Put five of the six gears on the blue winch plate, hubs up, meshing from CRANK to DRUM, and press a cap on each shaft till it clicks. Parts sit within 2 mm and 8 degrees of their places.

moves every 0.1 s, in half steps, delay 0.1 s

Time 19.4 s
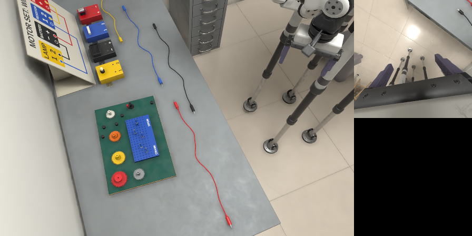C563 R588666372500600495409502540110e527634436

hold
B502500505
B507501519
B514503537
B520505552
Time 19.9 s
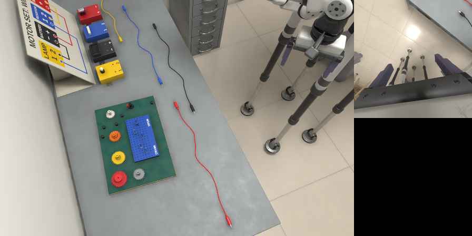C563 R590665367501600495407502536110e526634427

B523505560
B523505561
B520504554
B515503541
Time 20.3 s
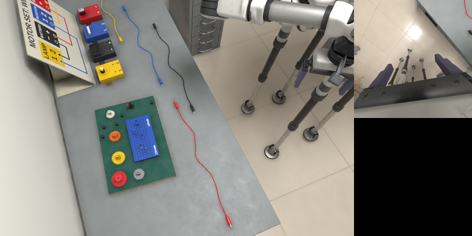C563 R598666350501600496402502519110e524634399

B508502523
hold
hold
hold
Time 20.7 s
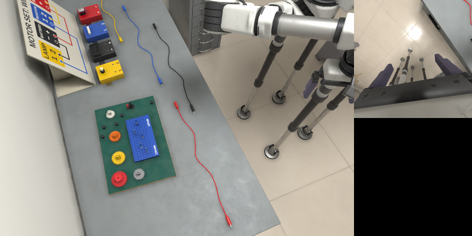C563 R601665346501600496401502515110e525634392

hold
hold
R482506503497504502500
R462512505495510506500
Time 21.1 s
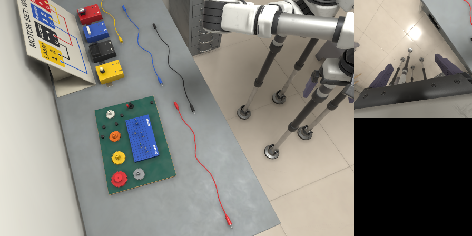C563 R600666346501600495401502516110e525635393

R437518508491516509500
R419522511490522510500e477494595
R403528512486526512500e478496614
R394530513485528513500
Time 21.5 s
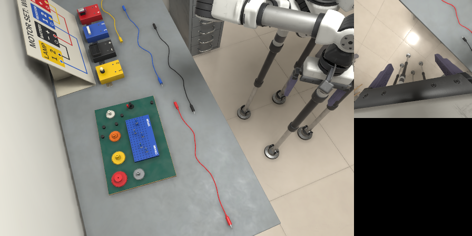C563 R584671348493599488405497531110e520635411

R392532513485528513500
R389534513486530515500e498504612
R390532514484530516500e507498610
R388532515484530516500e507514596
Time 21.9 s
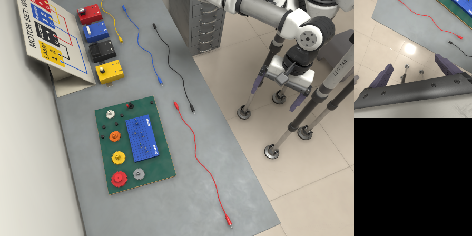C563 R560678351480596480414492551110e518638434

R390534514484528516500
R389534513484528516500
R390532514484530516500
R390532514483530514500
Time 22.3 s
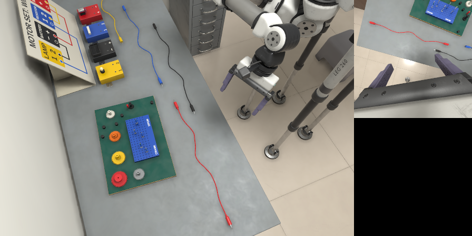C563 R537685354465590475428491568110e520644450

R390534514483530514500
R390534514486530515500
R390534514486530515500
R390534514484530516500
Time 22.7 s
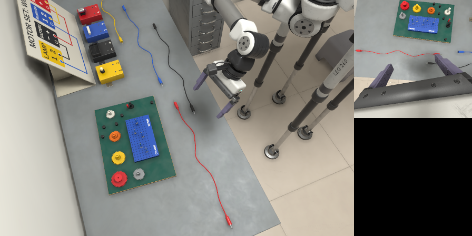C563 R514692357451583475445492583110e522651459

R390534514483530514500
R394532513484528516500
R412528511488524514500
R431522507490518510500
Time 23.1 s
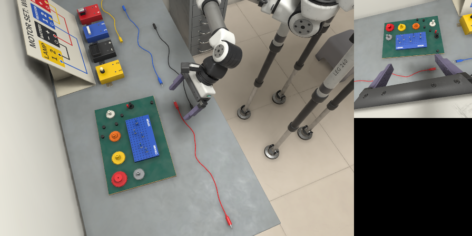C563 R492698360438575477463497593110e523658463

R453514504493512507500
R472510502496508505500
R486504500497504502500
R493502500498502501500
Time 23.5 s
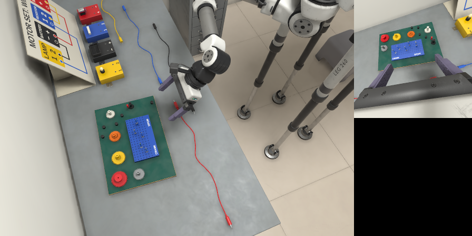C563 R485700360434572479469500595110e523660463

hold
hold
hold
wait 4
R486508505500504500460
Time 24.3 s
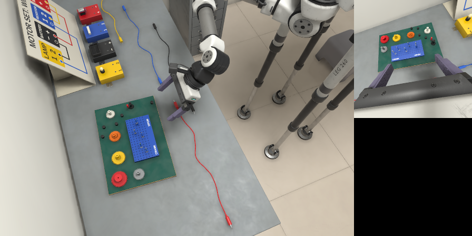C563 R485700360434572479470500595110e523661463

R470518514500510500460
R453532521500514500460
R440538526500518500500
R429546531500522500460
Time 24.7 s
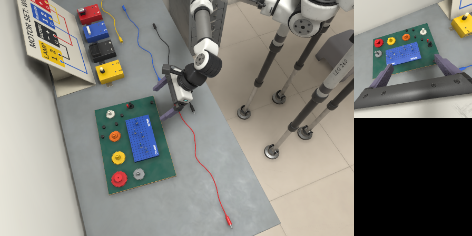C563 R475706364432572485479500598094e522664463

R423550533500524500460
R419552535500524500460
R422550535501524502466
R435542529501520502500
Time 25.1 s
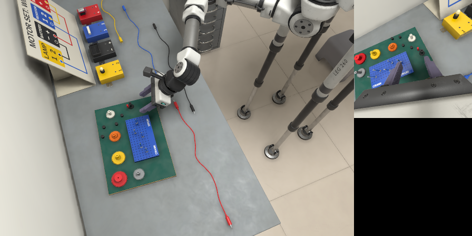C563 R458717371430572498496500600044e521670460

R450532523500516500500
R466520514498510501500
R480512509498506501500
R491506504
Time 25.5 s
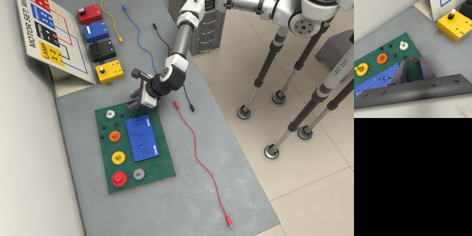C563 R450722375430572503505500600036e520673458

R496504501
hold
hold
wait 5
R494504502
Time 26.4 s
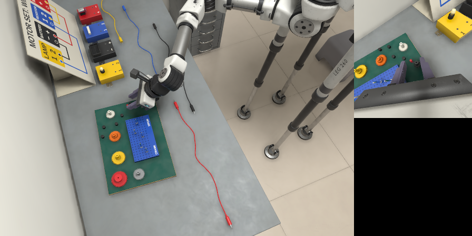C563 R450722375430572503505501600036e520673458

R487512502
R485528503
R487538502503500500500
R491532501
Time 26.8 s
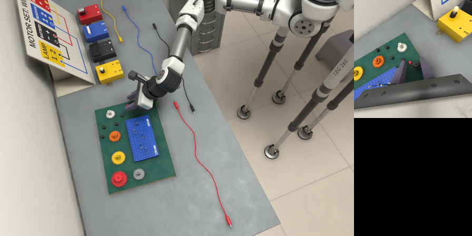C563 R447727375430572504505500600036e520676457

R497520500
hold
hold
hold
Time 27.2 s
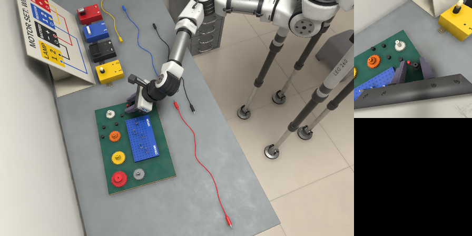C563 R446730375430571504505499600036e520677456

R500500500500500500464
hold
R500502500
hold
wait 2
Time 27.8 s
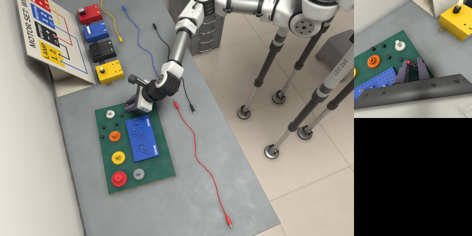C563 R446730375430571504505499600023e520677456

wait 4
R500488500
R500474497
R503454490
R508442477
R518438453
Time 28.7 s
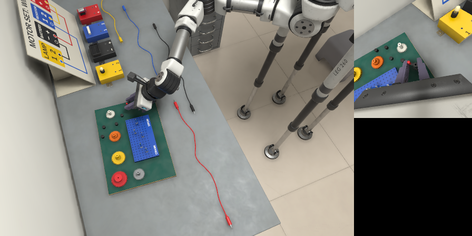C563 R447723374430571504505500600023e519673455

R527446432500498500500
R534462417e481476442
R537478410498498501500
R536490406
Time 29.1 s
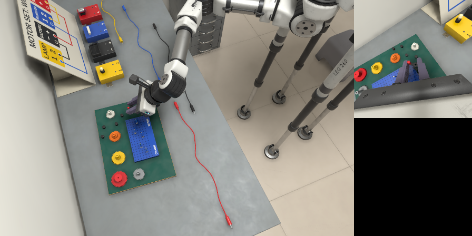C563 R453713359430571503504500600023e515668443

R536498406500496500500
R539502406
R539504409500496500500
R532506424
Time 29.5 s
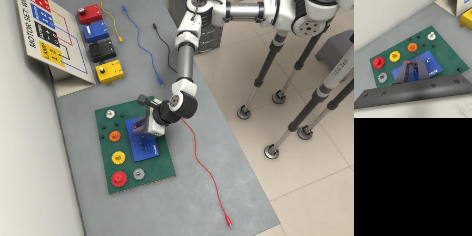C563 R461713339430571501502500600023e513669426

R523510442
R515512462
R508512480498498501500
R504510492
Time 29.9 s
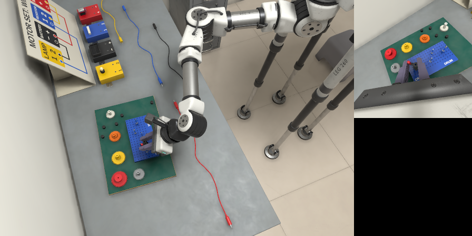C563 R466715328430571501501500600023e514670418

hold
hold
hold
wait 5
R497504500502500499500
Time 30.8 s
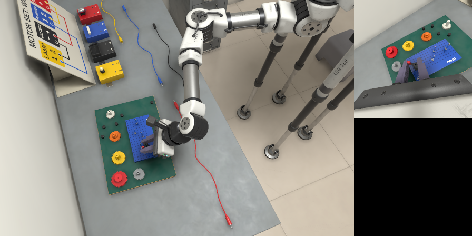C563 R466715328430571500500501600023e514671418

R494508499
R494512499
R497512500
hold
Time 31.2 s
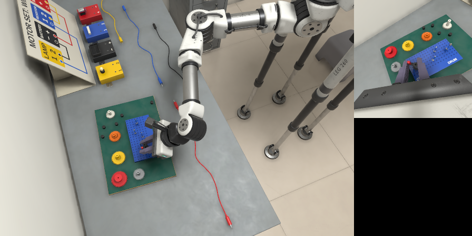C563 R465717328430571500500500600023e514671417

hold
hold
hold
R500510500
R500522500
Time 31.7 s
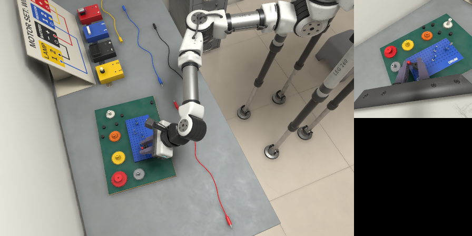C563 R465718328430571500500500600023e514672417

R500528500
R500528500
R500524500
R500518500
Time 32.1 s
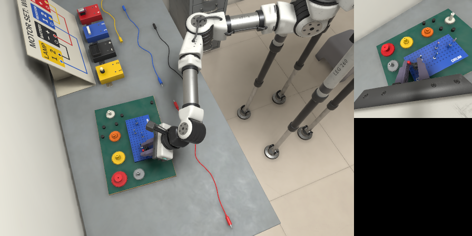C563 R465724328430571500500500600023e514675417

R500512500
R500508500
hold
hold
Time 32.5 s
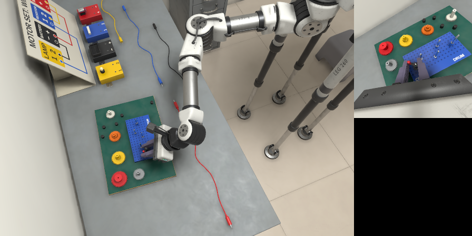C563 R465726328430571500500500600023e514676417

hold
R500500500500500500510
R500500500500500500509
hold
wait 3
